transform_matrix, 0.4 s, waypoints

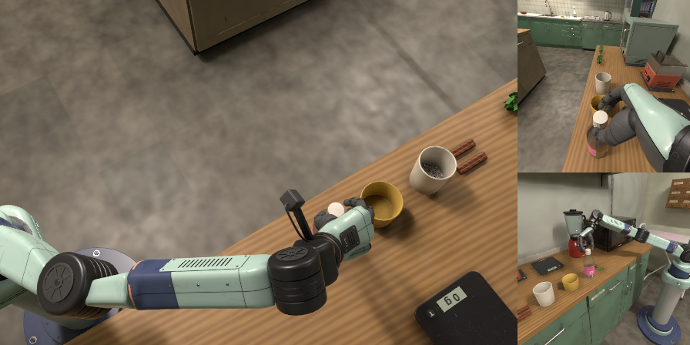R 654 -421 190, 21 51 -83, 96 -26 9, 36, tips 15 21 125, 24 71 126, 7 73 126, -10 40 66, -22 39 59. Camera 371 -620 1019, 22 37 -90, 85 -53 0
matrix: 0.169 0.962 0.215 0.654 0.819 -0.258 0.513 -0.421 0.549 0.089 -0.831 0.190; gripper: 0.036; thumb: 0.015 0.021 0.125; index: 0.024 0.071 0.126; middle: 0.007 0.073 0.126; ring: -0.010 0.040 0.066; little: -0.022 0.039 0.059

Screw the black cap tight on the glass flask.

matrix: 0.171 0.961 0.215 0.654 0.819 -0.260 0.512 -0.421 0.548 0.089 -0.832 0.190; gripper: 0.025; thumb: 0.015 0.024 0.124; index: 0.024 0.066 0.125; middle: 0.007 0.066 0.125; ring: -0.010 0.041 0.066; little: -0.021 0.039 0.059
